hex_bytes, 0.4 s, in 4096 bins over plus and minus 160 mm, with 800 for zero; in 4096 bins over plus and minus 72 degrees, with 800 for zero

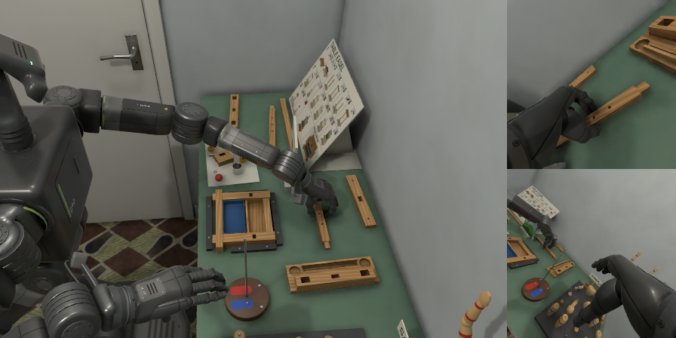R -116 709 381, 37 91 21, 80 -42 43, 96, tips 15 -12 123, 21 106 124, 4 106 125, -13 107 122, -28 104 102. L 197 1005 821, 1 100 0, -100 1 -8, 27, tips 15 -27 125, 24 -70 125, 7 -69 125, -10 -40 66, -21 -39 60. Base. Camera 1021, 0 71 71, 100 0 0

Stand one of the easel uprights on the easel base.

800800800800800800000800800800800800800800800800800800800800800800800800800800800800F3F8027C7800800843800800851801800800800800800800800800800
